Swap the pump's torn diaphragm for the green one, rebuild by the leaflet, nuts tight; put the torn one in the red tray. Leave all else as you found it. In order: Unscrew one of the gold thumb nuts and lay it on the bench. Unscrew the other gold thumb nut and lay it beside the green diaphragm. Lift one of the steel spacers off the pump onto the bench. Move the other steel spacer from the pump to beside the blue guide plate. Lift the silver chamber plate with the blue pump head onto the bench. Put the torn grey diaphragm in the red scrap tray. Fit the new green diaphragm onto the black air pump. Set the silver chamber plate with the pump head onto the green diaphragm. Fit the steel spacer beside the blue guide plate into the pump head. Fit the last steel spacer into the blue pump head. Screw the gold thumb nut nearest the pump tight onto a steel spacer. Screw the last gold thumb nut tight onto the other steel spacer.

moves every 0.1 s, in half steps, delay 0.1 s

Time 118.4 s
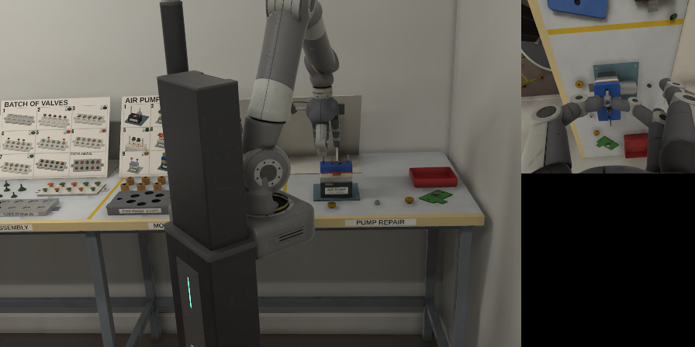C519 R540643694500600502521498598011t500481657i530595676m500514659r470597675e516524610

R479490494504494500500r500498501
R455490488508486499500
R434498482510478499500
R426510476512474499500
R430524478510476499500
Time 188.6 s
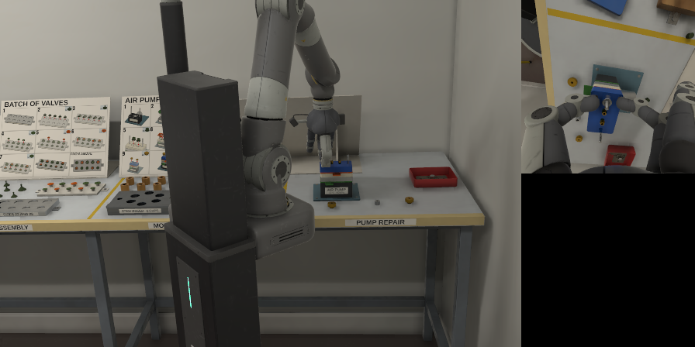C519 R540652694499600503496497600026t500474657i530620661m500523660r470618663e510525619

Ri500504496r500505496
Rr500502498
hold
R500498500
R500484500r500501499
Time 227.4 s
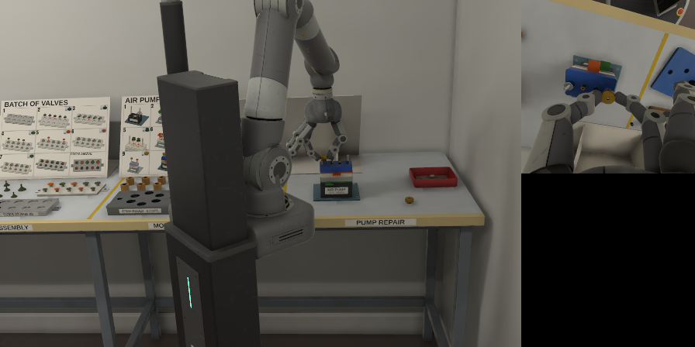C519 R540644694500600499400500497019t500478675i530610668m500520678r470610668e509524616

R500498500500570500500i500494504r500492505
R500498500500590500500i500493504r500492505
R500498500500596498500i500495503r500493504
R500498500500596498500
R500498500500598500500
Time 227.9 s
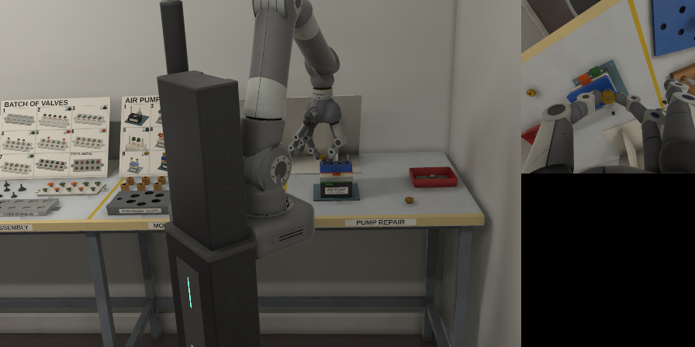C519 R540644694500600499429500570019t500478675i530601674m500520678r470599675e508524616

R500498500500598500500
R500498500500598500500
R500498500500598500500
R500498500498598500500
R500498500498598498500
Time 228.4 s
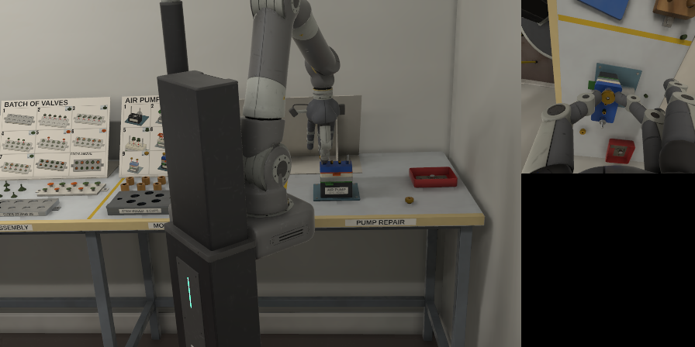C519 R540644694499600500516501599019t500478675i530601674m500520678r470599675e507524617

R500498500500596498500
R500496500500596500500
R500498500500598500500
R500498500500598500500
R500496500500598500500
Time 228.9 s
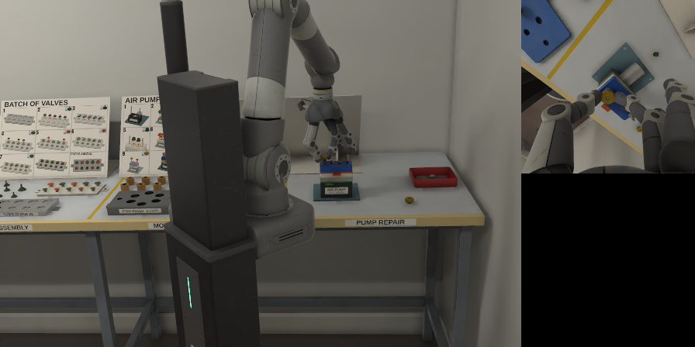C519 R540644694500600500589500546019t500478675i530601674m500520678r470599675e506524617

R500498500500598500500
R500498500500596500500
R500496500500596500500
R500496500498598500500
R500498500498598500500
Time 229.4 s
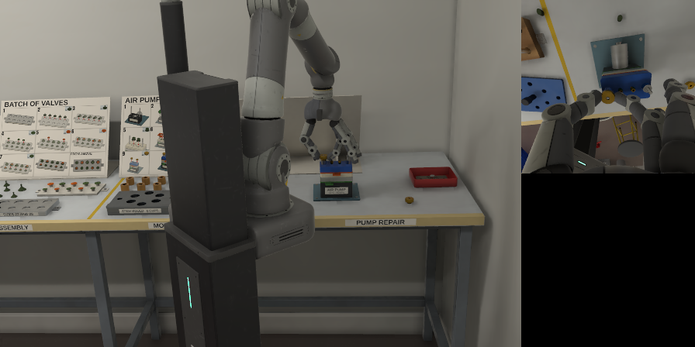C519 R540644694499600499589500455019t500477675i530601674m500520678r470599675e505524618

R500498500500598498500
R500496500500598498500
R500496500500596500500
R500498500500598500500
R500496500500598500500
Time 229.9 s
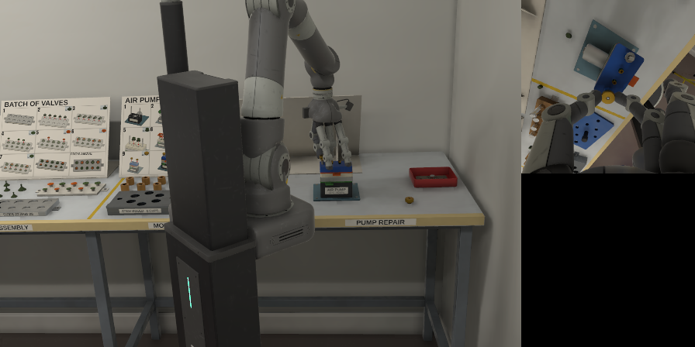C519 R540644694499600499517499401019t500478675i530601674m500520678r470599675e504524618

R500496500500590500500t500519492i500499500m500471487r500499500
R500498500500546500500t500507497m500488496
R500498500500490500500t500499500i500501500m500501500r500501500
R500498500500444500500t500498500i500501500m500502500r500501500
R500500500500416500500t500497500m500502500
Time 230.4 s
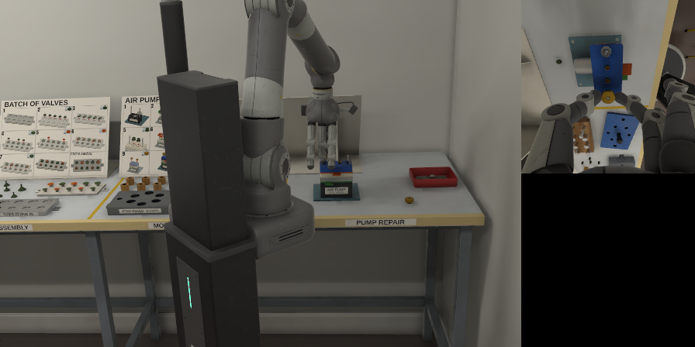C519 R540644694499600499497499400023t500476676i530602674m500523678r470599675e504524618

R500500500500404500500t500496500m500503500
R500500500502402500500t500494500i500510493m500506499r500511493
R500500500502402502500i500512492r500515491
R500500498500402502500t500497500i500514491m500503500r500516490
R500500500500402500500i500515489r500514489
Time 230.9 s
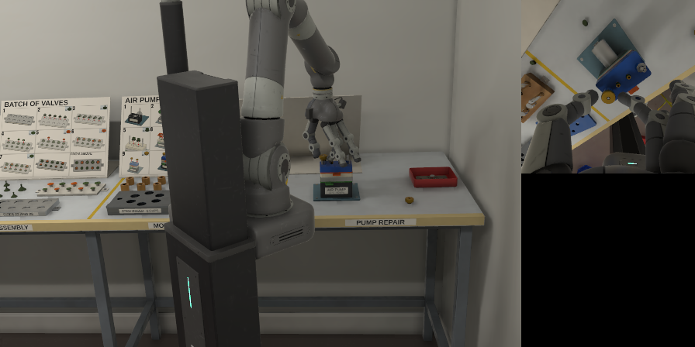C519 R540644694499600500578500438035t500470676i530613667m500528678r470613667e505524618

R500500500500402500500i500511491r500509492
R500500498500402500500r500505496
R502500500500404500500i500504497r500509492
R500498500500404502500i500505496
R500500500500404502500i500503497r500505496
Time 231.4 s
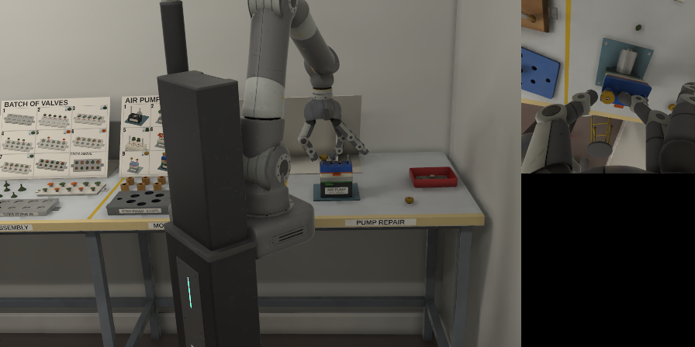C519 R540644694500600499596501526036t500470676i530624658m500529678r470622659e506524617

R500500500500402500500r500503497
R500500498500402500500i500501499r500501499
R500500498500402502500
R500500500500404502500
R500500500500404500500
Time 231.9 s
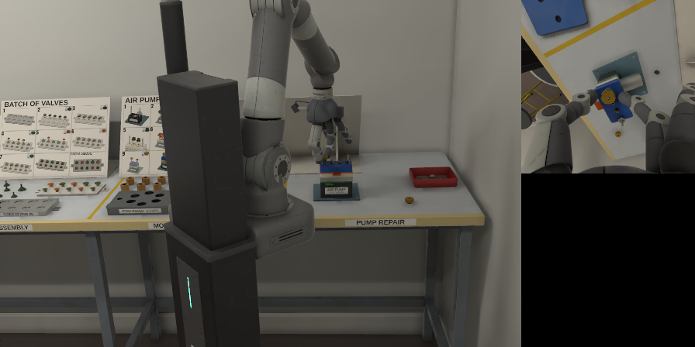C519 R540644694499600499535501594036t500470676i530623658m500529678r470625657e507524617

R500498500502404500500
R500498500500402500500
R500500500500402500500
R500502500500404502500
R502500500500404502500t500503500i500501499m500497500
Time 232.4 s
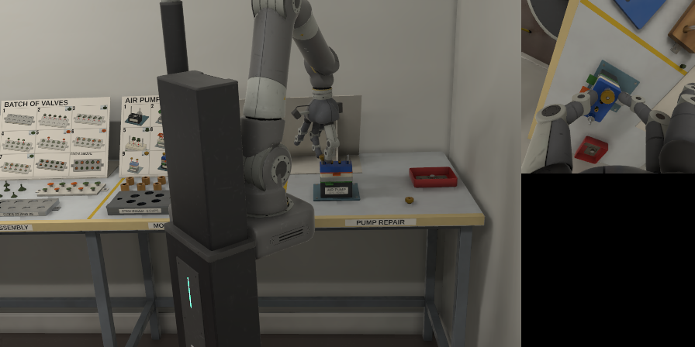C519 R540644694499600499446500584036t500470676i530623658m500529678r470625657e508524616

R502498500500402500500t500505500m500495500
R500500500500402500500m500495500
R500500500500404500500t500505500i500502498m500495500e496500500
R500500500500404500500t500505500m500495500
R498500500500432500500m500499500
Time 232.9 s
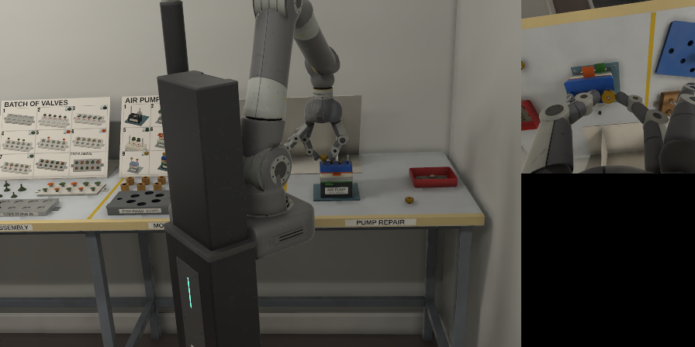C519 R540644694500600499400500506024t500475676i530622659m500522678r470625657e508524616

R502500498500488500500t500503499i500502498m500494498
R500500500500540500500t500512495i500499500m500480492r500496503
R500500500500576500500t500520491i500496503m500467484r500493506
R500500500500594500500t500523490i500493505m500464482r500493506
R500498500500598500500t500523490i500494504r500492506
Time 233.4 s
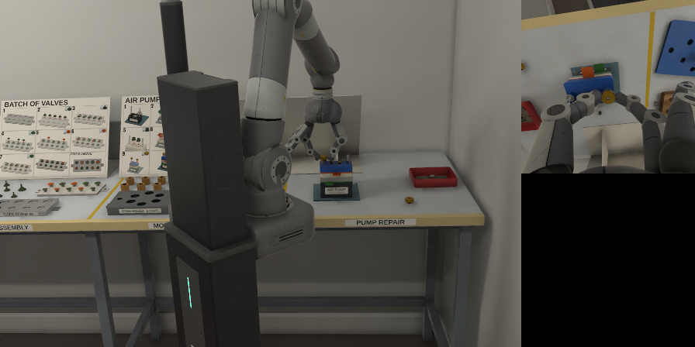C519 R540645694499600499410500543019t500478675i530613666m500520677r470619662e508524616

R500498500500598498500i500497502r500492506
R500498500500598498500i500499500r500492506
R500498500500598500500r500492505
R500498500500598500500r500492505
R500498500500598500500
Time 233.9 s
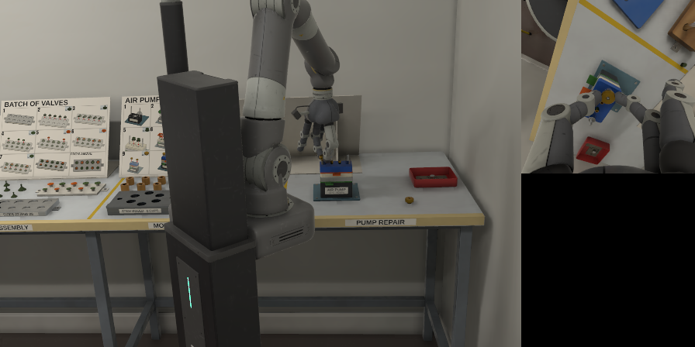C519 R540645694499600499482500598019t500478675i530603673m500520677r470606671e507524617

R500498500500596500500i500505497r500493504
R500498500500596500500
R500498500498598500500
R500498500498598500500
R500498500500598498500r500498501
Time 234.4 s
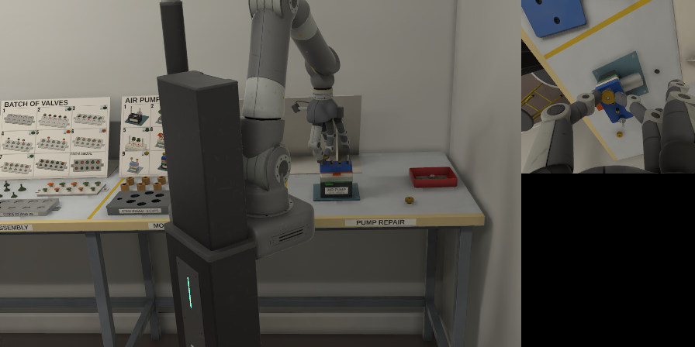C519 R540645694499600499568501573019t500478675i530608671m500520677r470600675e506524617

R500498500500598498500
R500498500500596500500
R500498500500598500500
R500496500500598500500
R500498500500598500500
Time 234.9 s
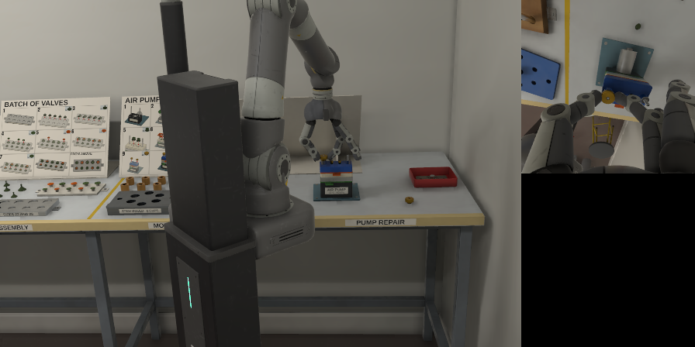C519 R540645694500600500599500487019t500478675i530608670m500520677r470598675e505524618

R500498500500596500500
R500496500500596500500
R500498500500598500500
R500498500500598500500
R500496500498598500500
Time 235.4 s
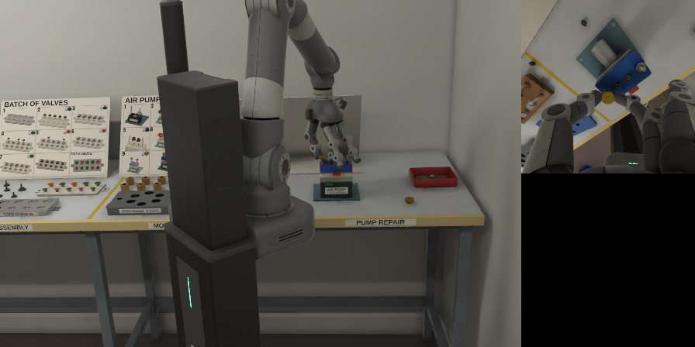C519 R540645694499600500549500413019t500478675i530608670m500520677r470598675e504524618

R500496500498598500500
R500498500500598498500
R500496500500588498500
R500496500500550500500
R500498500500516500500
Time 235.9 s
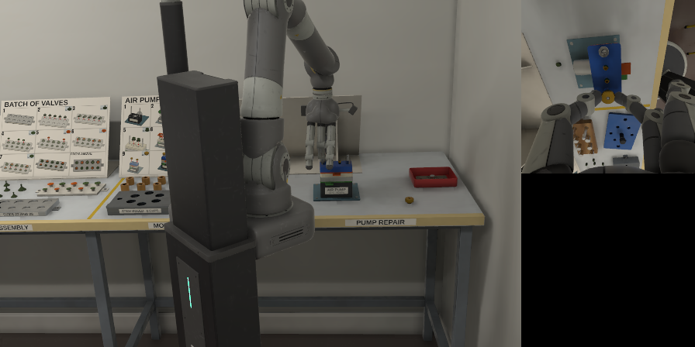C519 R540645694499600499473499404019t500478675i530608670m500520677r470598675e503524619

hold
hold
R500496500500484500500t500516494m500475490r500499500
R500496500500464500500t500505499m500492498r500499500
R500498500502436500500t500499500m500501500r500501500
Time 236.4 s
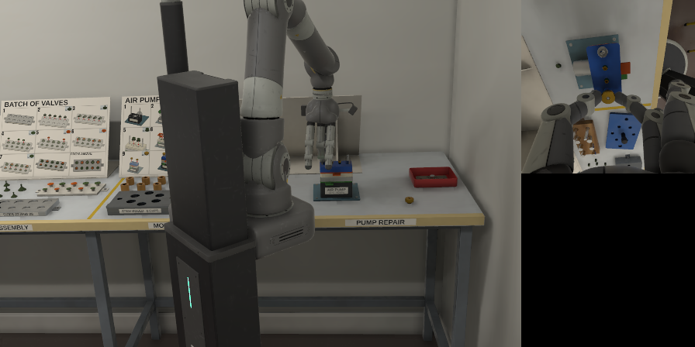C519 R540645694500600499484499401020t500477675i530608670m500521678r470597675e503524619

R500498500502414502500t500498500m500502500r500501500
R500498500500404502500t500497499m500502499
R500500500500402500500t500496499i500501499m500504499r500501499
R500500500500402500500t500495500i500508494m500505500r500513492
R500500498500404500500i500511492r500516490
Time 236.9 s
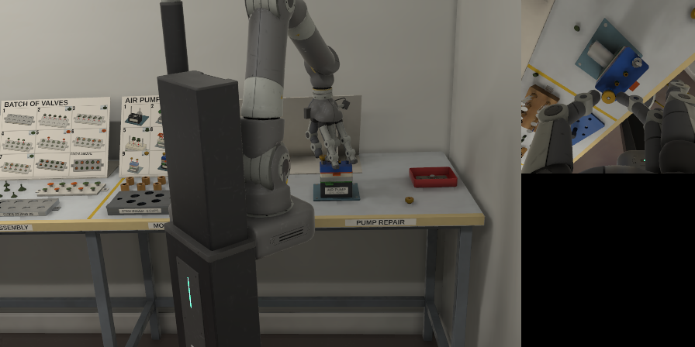C519 R540644694500600499567500426030t500473675i530607671m500526677r470602673e504524618

R500500498500404502500t500497501i500510492r500516489
R500500500500402502500i500506495r500514489
R500500500500402500500i500507494r500511492
R502500500500404500500i500508493
R500500500500402502500r500503497
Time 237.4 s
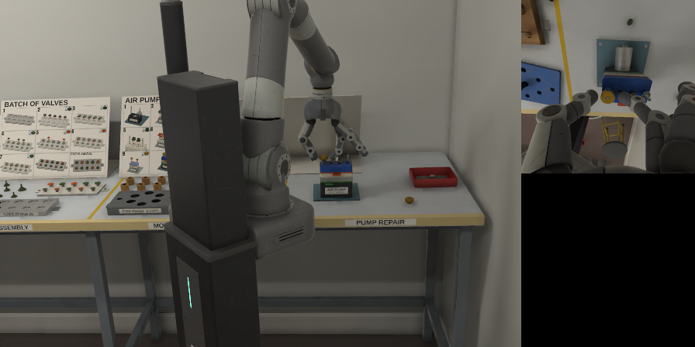C519 R540644694500600499600500510035t500470676i530621660m500528678r470623658e505524618

R500500500500402502500i500504497r500501499
R500500500502404500500
R500498498502404500500
R500498498500402500500
R500500500500402500500
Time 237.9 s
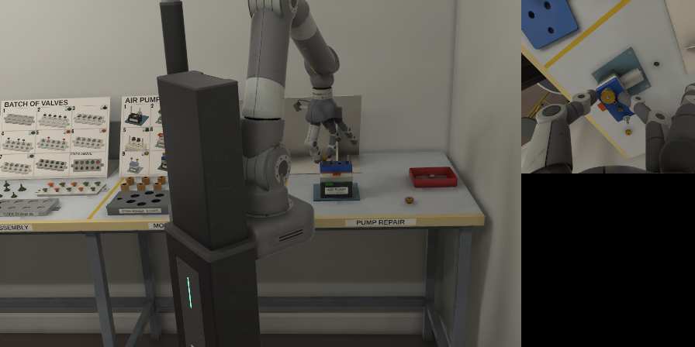C519 R540644694500600500551500586035t500470676i530625657m500528678r470625657e506524617

R500502500500404500500
R500500500500404500500
R502500500500402500500
R502500500500402500500
R500500500500404500500
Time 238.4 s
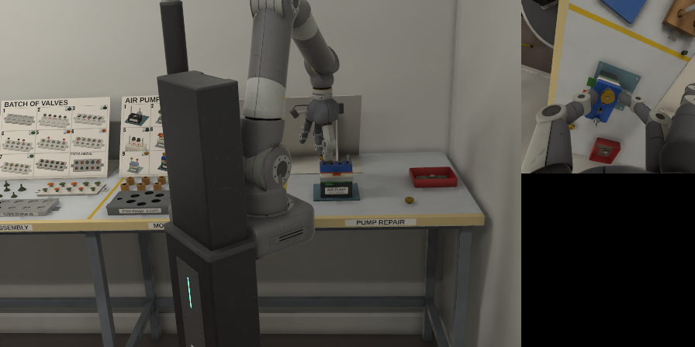C519 R540644694500600500460500592035t500470676i530625657m500528678r470624657e507524616

R500500500500404500500
R500500500500402500500
R500500500498402500500
R500500500498404500500
R500500500500404502500
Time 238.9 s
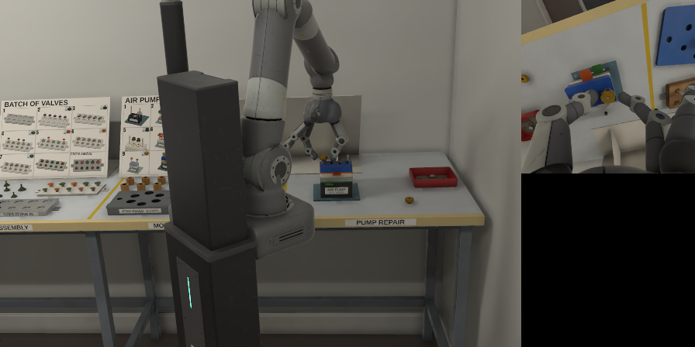C519 R540644694500600499402500522035t500470676i530625657m500528678r470624657e508524616

R500498500500430502500
R500498500500468500500
R500500500
hold
hold
hold
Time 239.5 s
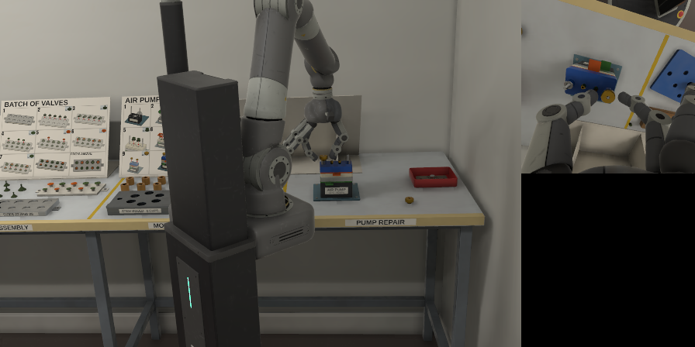C519 R540644694500600499401500490035t500470676i530625657m500528678r470624657e509524616

hold
R500502500
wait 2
Rt500501500
Rt500505500m500495500
hold
Rt500505500
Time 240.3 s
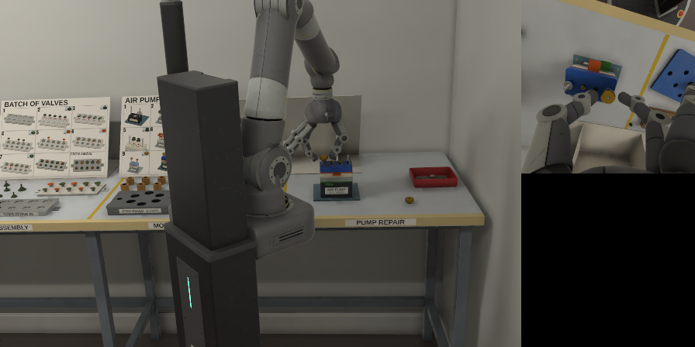C519 R540645694500600499401500490030t500472676i530625657m500526678r470624657e509524616

Rt500505500m500495500
Rt500504500
Rt500501500m500499500
Rt500505498i500498502m500492497r500497502
Rt500506498i500495504m500490497r500493506
R500500500500510500500t500508497i500494505m500488496r500493506
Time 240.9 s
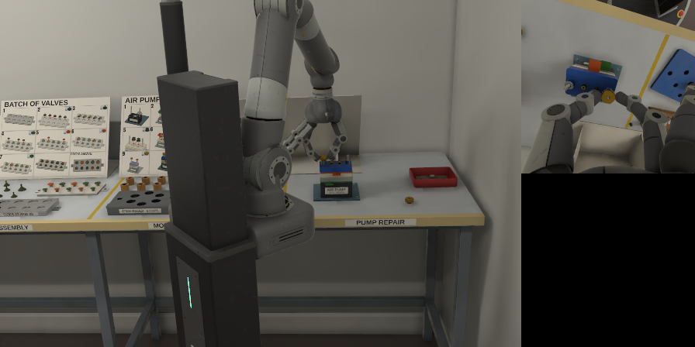C519 R540645694500600499401500490022t500476676i530624658m500522678r470622658e509524616

R500500500500526500500i500494505m500488496r500493505
R500500498500550500500t500509497i500492506m500487495r500492506
R500500498500576500500t500509497i500492506m500486495r500492505
R500500500500590500500t500510497i500493505m500485495r500493505
R500500500500594500500i500494504m500484494r500492505
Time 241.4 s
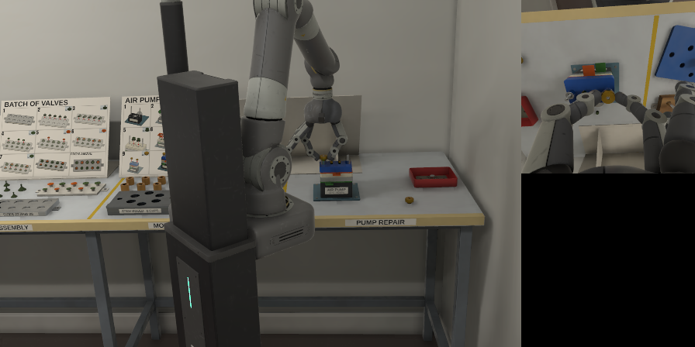C519 R540645694500600499407500536021t500477675i530613667m500521678r470611667e508524616

R500500500500596500500t500511496i500495503m500483493r500493504
R500498500500596500500t500512496i500495503m500482493r500493504
R500498500500596500500t500513496i500494503m500481493r500494503
R500498500500596500500t500514495i500494503m500480492r500495503
R500498500500596500500i500494503m500479492r500495502
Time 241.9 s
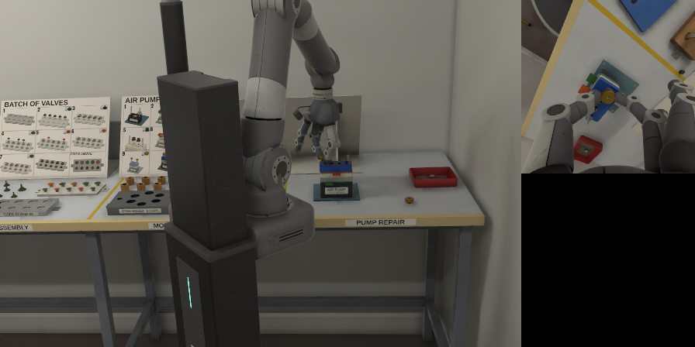C519 R540645694499600500472500596020t500477675i530604672m500520677r470601673e507524617

R500498500500596500500i500493503r500496502
R500498500500594498500
R498498500498594498500i500495502r500498501
R500498500500596500500
R500500500500596500500
